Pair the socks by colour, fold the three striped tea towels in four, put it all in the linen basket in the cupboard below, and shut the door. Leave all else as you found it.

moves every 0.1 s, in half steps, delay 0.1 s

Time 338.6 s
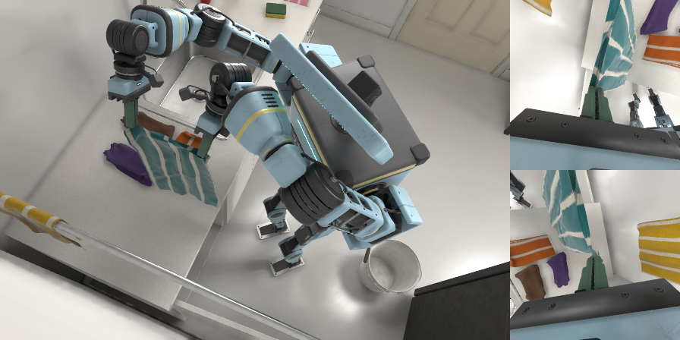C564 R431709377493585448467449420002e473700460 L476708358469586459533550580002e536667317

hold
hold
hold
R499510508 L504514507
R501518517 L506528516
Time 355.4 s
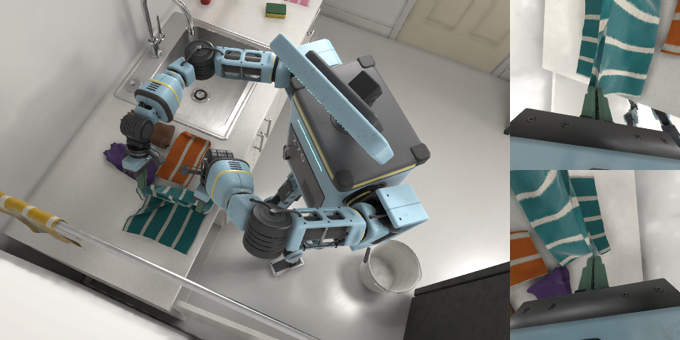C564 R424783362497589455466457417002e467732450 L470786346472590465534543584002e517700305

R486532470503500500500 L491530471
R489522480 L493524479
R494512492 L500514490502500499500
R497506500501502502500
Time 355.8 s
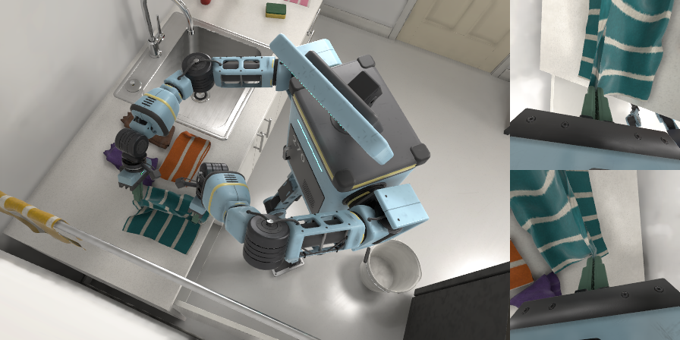C564 R422789356497590457466458416002e467734443 L468792341472590467534542584002e517703301

hold
R498500501
hold
R497502500 L503504497
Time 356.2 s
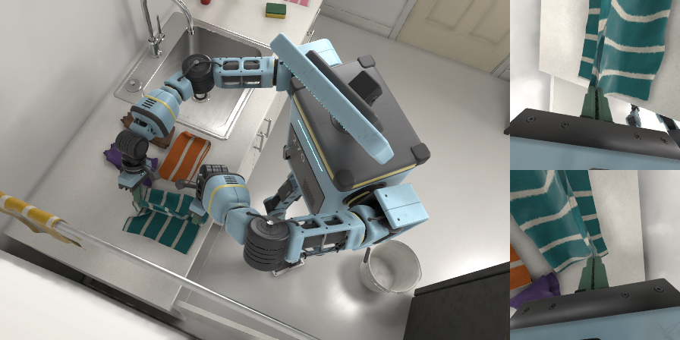C564 R422789356497590457465459416002e467734443 L468792341472590467535541584002e517703301

R495508497 L501508494
R492514491 L497514490503498497500
R489522486503500500500 L494522484e500510490
R486528483 L492528481505500496500e500512490
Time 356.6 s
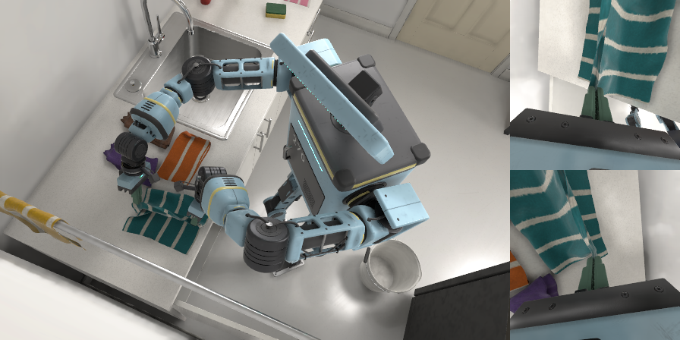C564 R421792354497591458465459415002e467736440 L466794339473591468534540585002e517704300

R486532480503502500500 L493528482505500496500
R486532483 L492528484505500496500
R487532485503500500500 L494530484503500497500
R487534485 L494532484504500499500
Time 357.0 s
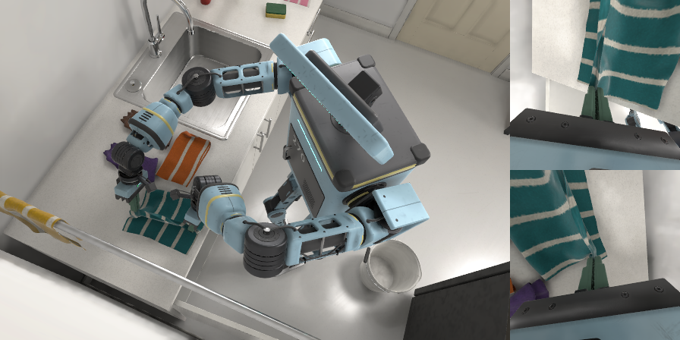C564 R418799350497591459465461415002e468739431 L464800335475592471536537586002e516708298

R487534485503502500500 L494530487506500498500
R489536486503502500500 L494530487506500495500
R490536488503500500500 L495530488505498496500
R490536488503500500500 L497532490506498498500
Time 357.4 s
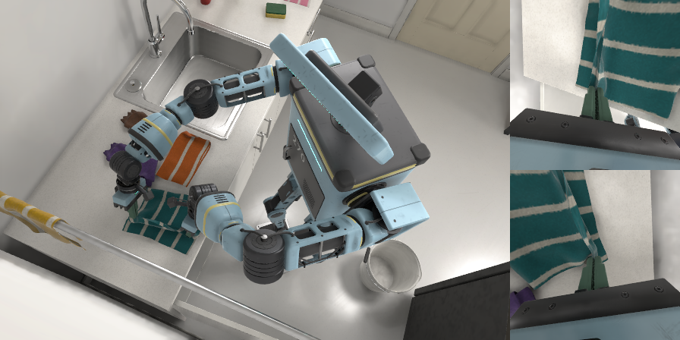C564 R416806347498592461465463414002e471743422 L462806333476594475536533587002e516713295

R490536490503502500500 L497532490506500498500
R491538489504502499500 L498532488505500496500
R492530494 L498526491505500496500
R495522497 L501520494
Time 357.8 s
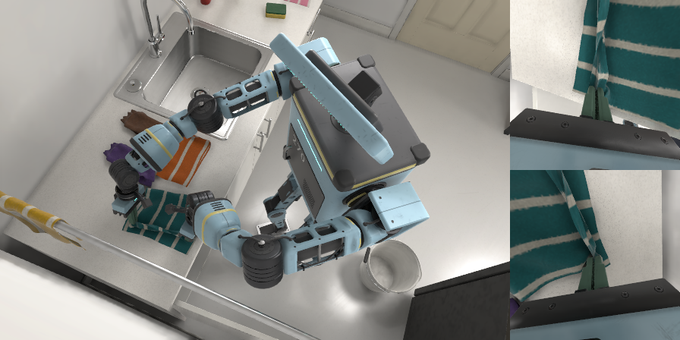C564 R415813345499593462464465414002e475746411 L461812331478595478536529589002e516718294

hold
R498506501 L504506499
hold
hold
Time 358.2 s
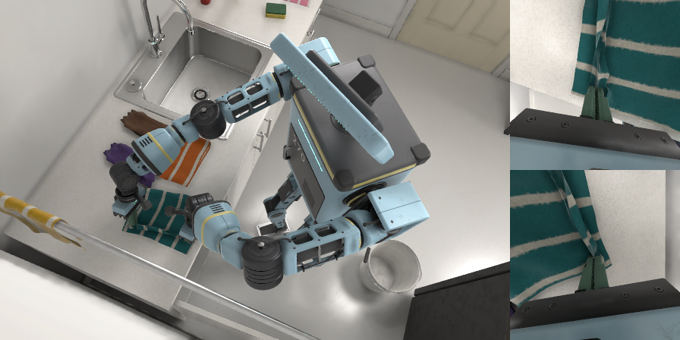C564 R414814344499593462464464414002e477746408 L461813331477595479537528589002e516719293

R495504497497500503500 L501502492503500497500
R495502494491500505500 L499502486
R494502492488500507500 L497502484506498498500
R492502494487502506510 L497502487506498498510
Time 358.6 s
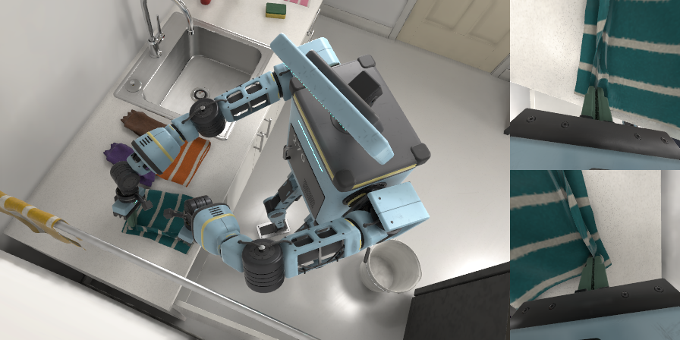C564 R414814343497590457466459416002e475747413 L460813328478596481536526589002e517719291

R494500492490502503507 L498500488503500497506e503496495
R496500493494500502510 L498498488502500499506
R501496492497498503500 L497496490500500500500
R499498493497500503512 L497500490500500500514
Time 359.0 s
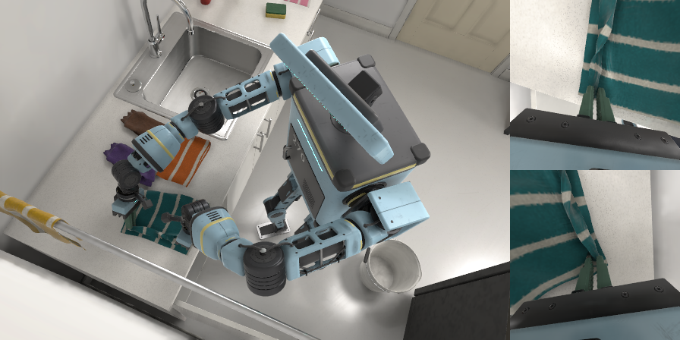C564 R413813342495588453466454418013e475748415 L460813326479596482537524590015e518718290

R498498494494500502500 L495498491
R498498494 L494496489
R495496491494500502500 L493496482
R494492487494502502503 L490496475500500500503
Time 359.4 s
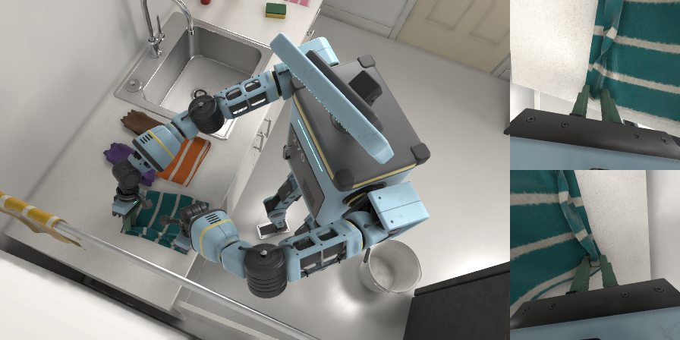C564 R412813340493586449467450420020e475749415 L458812323479596482537524590022e518718288

R498488491496504501500 L490492475502504499500
R501480494498506501505 L491486479502508499504
R505474503503510497500e483478527 L491478489503510497500
R514468507509514495505e483468530 L492470496505514496505
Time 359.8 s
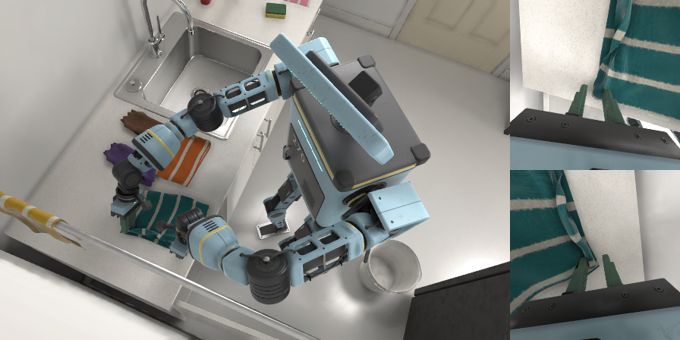C564 R412809339491585449463449422028e473746418 L456809319480597485541523588029e520718285

R523462512511516494500e481466539 L492460499506516498500
R530458517511514494503 L491456502506516498500
R528464518509512495500 L494462502503512497500
R521472516506508495500 L494472502502508499500
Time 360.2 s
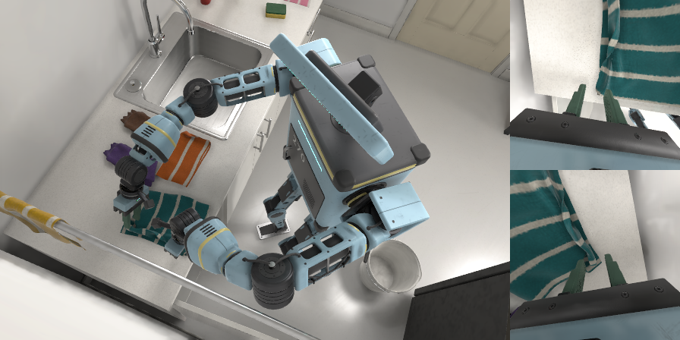C564 R418800342488590457453457423036e469739427 L455800319480598491551519584034e522714282

R510486510 L497484503
L500496500500500500503
R502500499
R502498499500500500500
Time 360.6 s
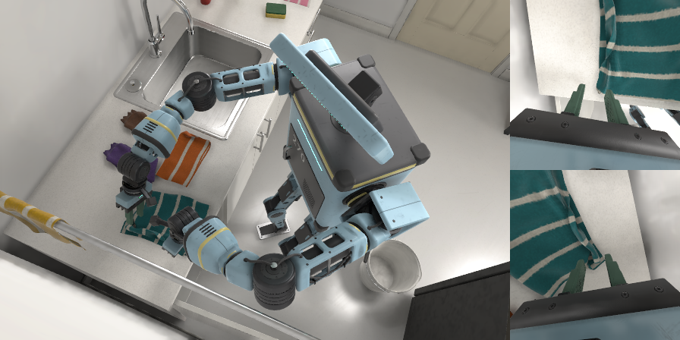C564 R419799343489590458451459423036e469738429 L454798319480598491553518583037e522714282

R500498500
hold
hold
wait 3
R499502498 L498504501
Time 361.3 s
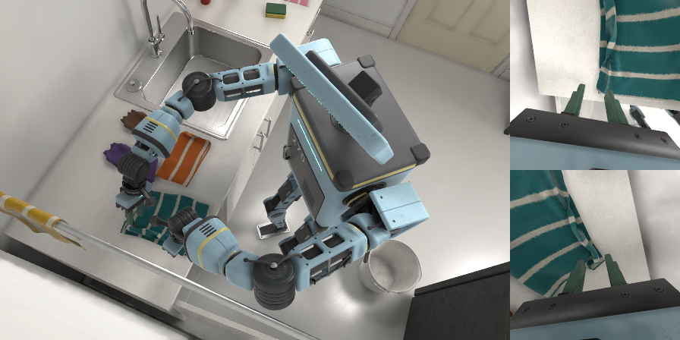C564 R419798343489590458451458423036e469738429 L454798319480598491553518583037e522714282

R499504498
L499502498
R500500500
hold
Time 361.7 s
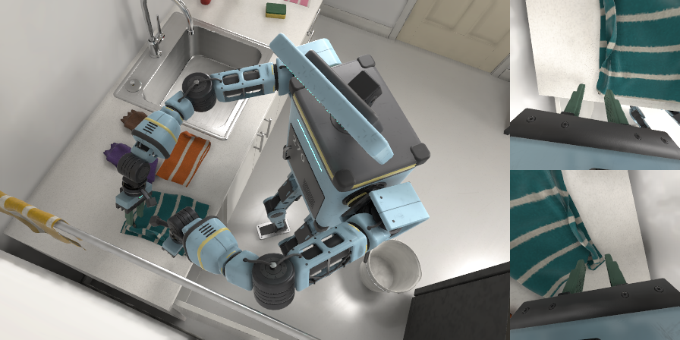C564 R419799343489590458451458423036e469738428 L454799319480598491553518583037e522714282

R500500500500502500503
R501500502500506497500 L502500499502504499500
R504502502501514494503 L502498499502508499503
R507504502501522492500 L503496497502514499500
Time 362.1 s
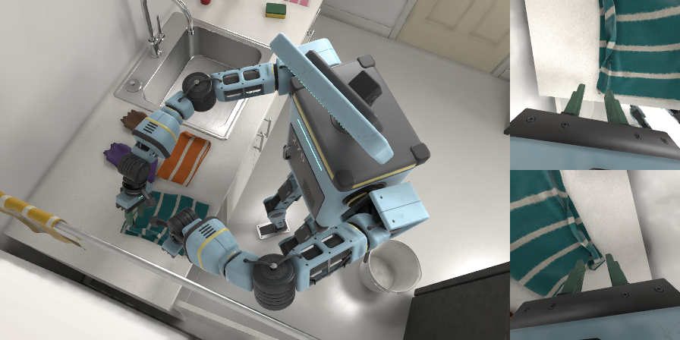C564 R419799343489590459446460426042e469738429 L454799319480598492555517582037e523714282

R508504504500528490504 L503494497502518499503e505494493
R507504505498532488500 L503494495502518499500
R508504504500532487503 L503494497500518497500
R510506502501532489500 L503496497500518497500
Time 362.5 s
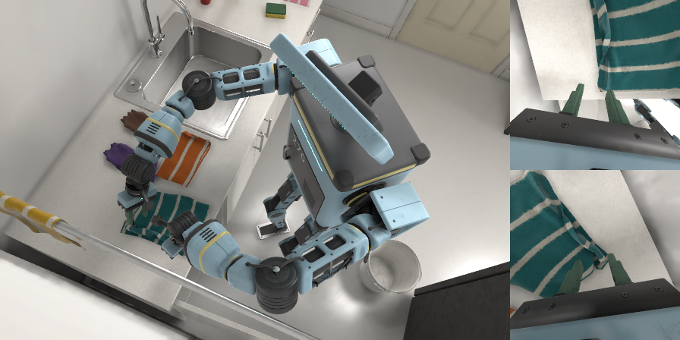C564 R421800344487591462428465441049e469737430 L455797318481598496566516573040e524714280

R510506502501532489504e498490501 L503496495502518499504
R508504504500532487500 L503496495503518497500
R510504502500530487504 L505496496503520497500
R511506504500530487500 L505494496500520497500
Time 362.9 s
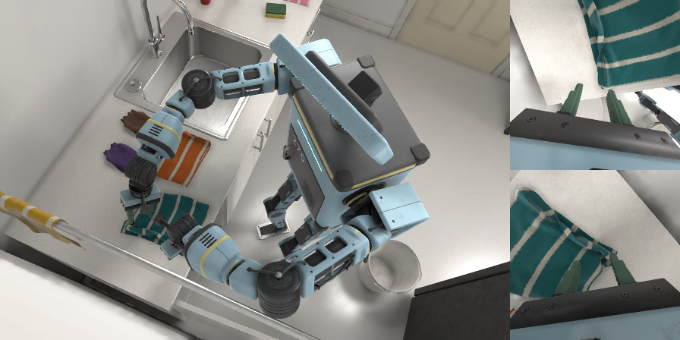C564 R423801345486593465413472460057e468736430 L456797317482598500576514563044e525715277

R508506504500532490504 L505494496500518497504
R508506504500532490500 L503494497502518499500
R511504504500532487504 L503496495502518499500
R511504504500532487500 L503496495500518497500
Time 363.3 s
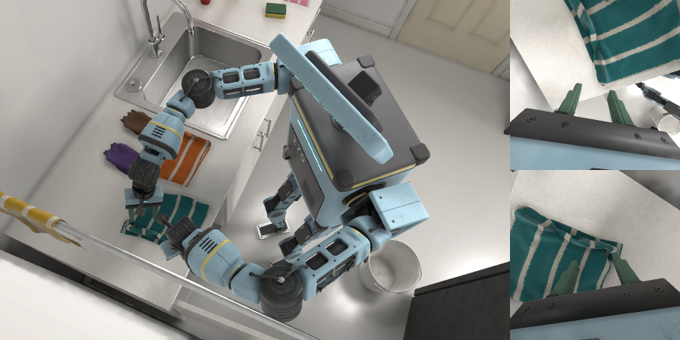C564 R425802346485594469404479483065e468736430 L457795317484599503585512552048e527715275

R508504504500530487504 L503494495500518497503
R508506504500530487500e501494494 L503494497502518499500
R510506502501532489503 L505496496503518497500
R510504502501532489500 L505496496503518497500
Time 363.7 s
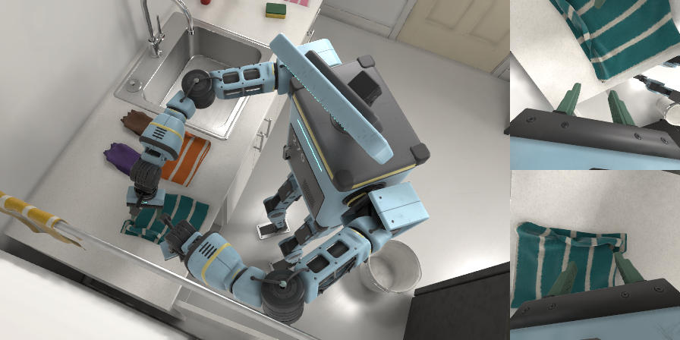C564 R427803346486595472401488507072e468735429 L457794316486599506591510540051e528716274

R511506504500532487504 L503496495500520497504e503498497
R509506505500532487500 L503494495500520497500
R509504505500530490500 L503494497502518499500
R508504504501524492500 L503498497502514499500
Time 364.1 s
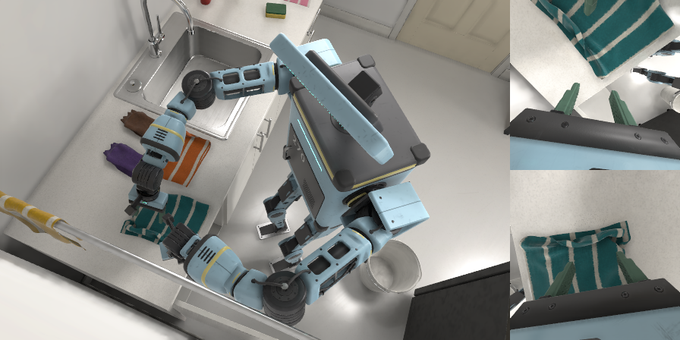C564 R429804347488596475405496531076e468736429 L458793315489599509596508526055e528716273

R506504501499518493500 L503498497502510499500
R502510499499510496500
R500520500500502500503
R500530497 L500500500
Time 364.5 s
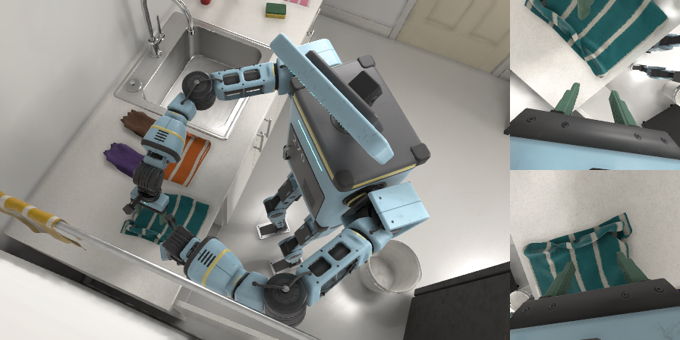C564 R430807347489597476408499539078e469737428 L459793314490599510597508522055e529717272

R499536493500500500500
R497534490
R497526487
R496516485
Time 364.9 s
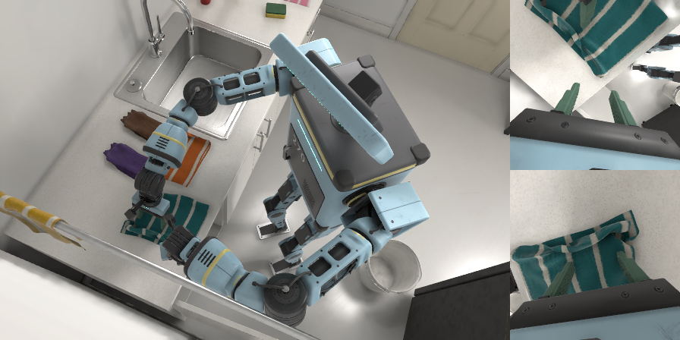C564 R430814345489597476408499539079e470741425 L459793314490599510597508522055e529717272

R493508482
R491504476
R489502470
R486500467500500500497
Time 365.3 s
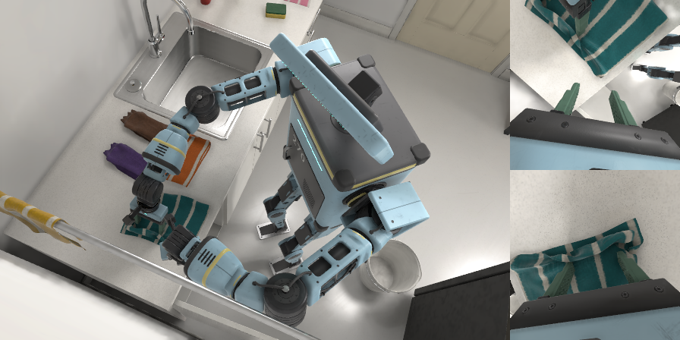C564 R428815340489597476408499538079e472743417 L459793314490599510597508522055e529717272

R485500466
R488500466
R489500470
R491494476
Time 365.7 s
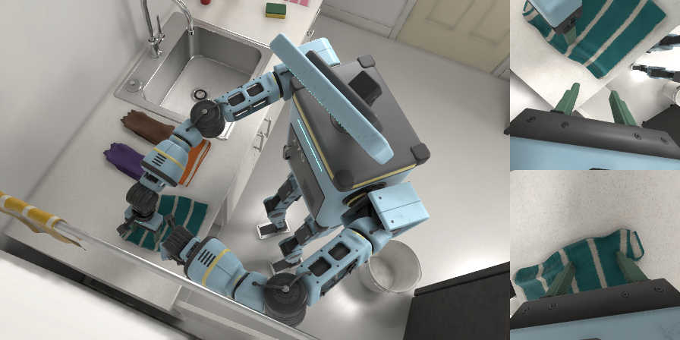C564 R425815333490597476408499538076e478744404 L459793314490599510597508522055e529717272

R496488483
R497476484500500500503
R497468487500500500503
R500470490
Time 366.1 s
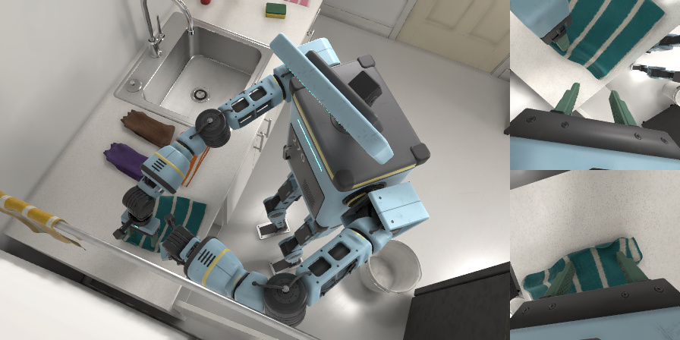C564 R424810330490597476408500539079e481742398 L459793314490599510597508522055e529717272

R501478494
R502490499
R500496500
hold
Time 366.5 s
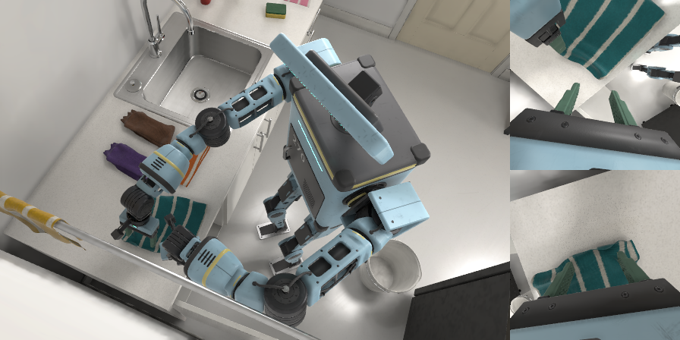C564 R424807329489597476408499539079e481741398 L459793314490599510597508522055e529717272

hold
R509494514500498500496 L500500500499504498500
R516488529500496500500e454482577 L500500500497508497500
R520484543500494500493 L498500504497512497500
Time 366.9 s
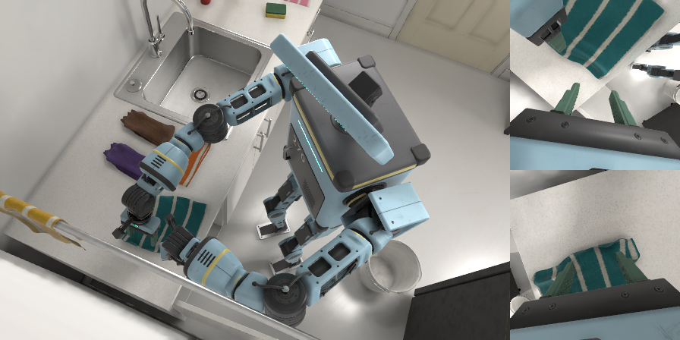C564 R426806332489597476407499537075e476739406 L459793314491599510598507519055e528717273

R530484553500492500500 L497498505496516495500
R537480558498490501495 L494500505496518495500
R540482561497488500500 L488500507498520494500
R536486559499488498495 L486500511496522493500
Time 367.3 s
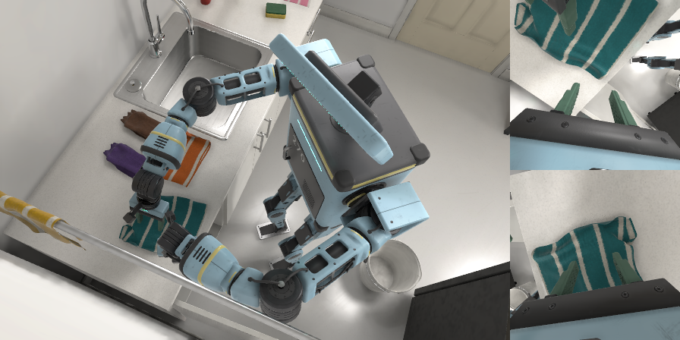C564 R433802344490596474405499531063e468735427 L457793315496600508600503506055e525718276

R532492554500490500500 L480502517496522495500
R528498547500492500495e494488559 L474506524497520497500e473508543
R527504542 L461514537499520498500e464516561
R523504538499500498496 L447524552500520500500e460530580
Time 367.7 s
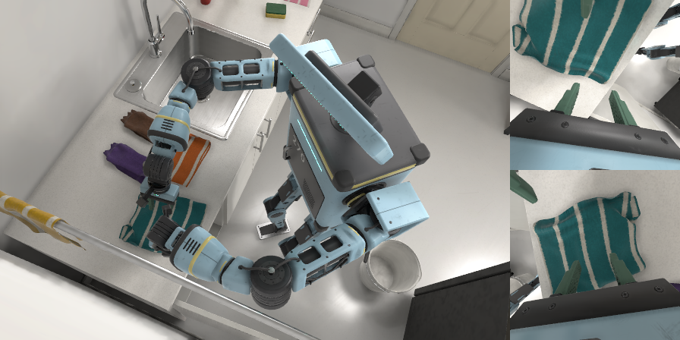C564 R440801354492596474403499525053e467732441 L451794321500600506599500490055e519721286

R520510533 L443534557500520500500
R515514524502500499500 L445540556498518501500
R509524514 L456548541498512501500
R504536505 L467556530498508501500
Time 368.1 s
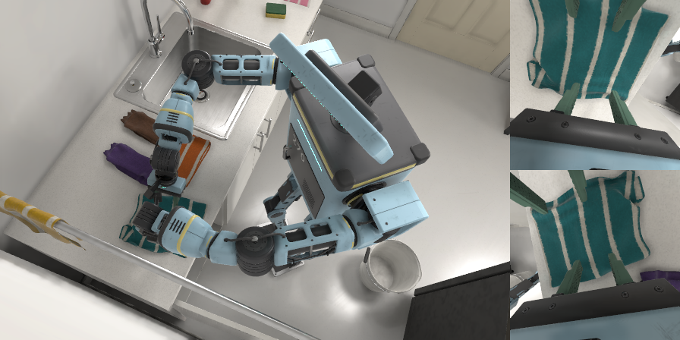C564 R443804360492596474403499525049e467734446 L440803333502600506597500477055e512732307

R500544500 L479552515
R499542498 L488544507
R499530498 L494528502
R500518500 L498518501
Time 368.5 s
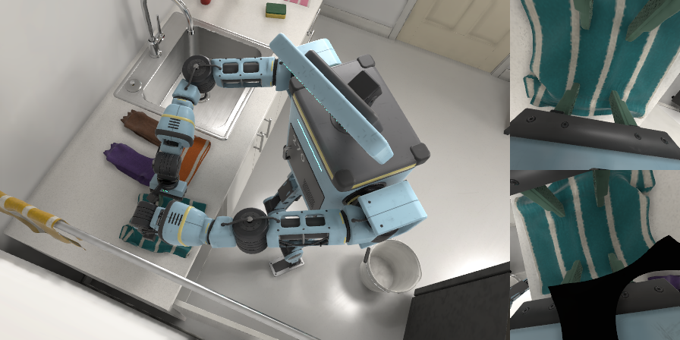C564 R443813360493596474403499525049e468738445 L437812335501600506597500475055e511740320

R500512500 L499514498
R500514500 L500514500
R500514500 L500512500
R500512500500500500497 L499512498
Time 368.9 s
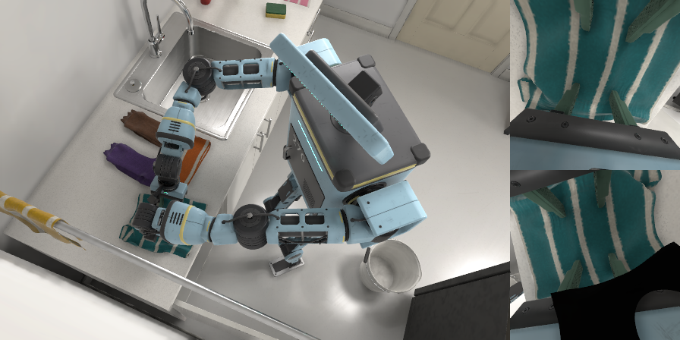C564 R443816360492596474403499525049e468740445 L437815335501600506597500475055e511743322

R500508500 L500510500500500500497
R500508500500500500500 L500510500
hold
R498508501
hold
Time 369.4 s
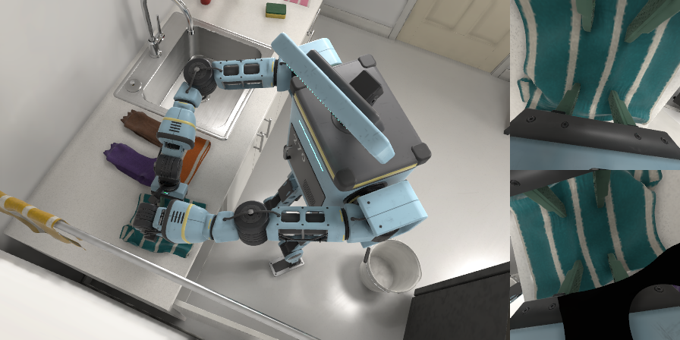C564 R444816360492596473403499525046e468740445 L437815335501600505597500475053e511743325

hold
R498508501500500500495 L497510500503500500493
hold
L499510498500500500500
hold
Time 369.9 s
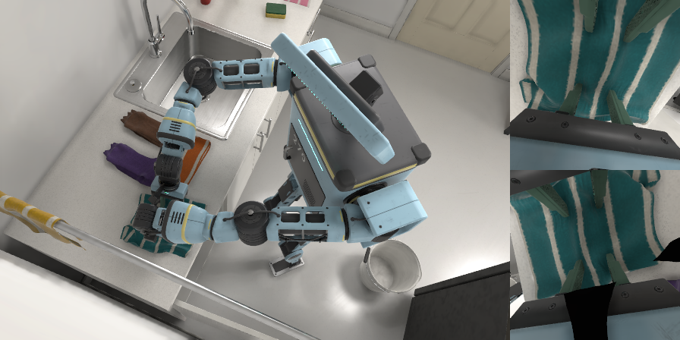C564 R444816360492596473403499525042e468740445 L437815335501600506597500475046e511743325

R498508501502500499493 L497510500500500500493
hold
hold
hold
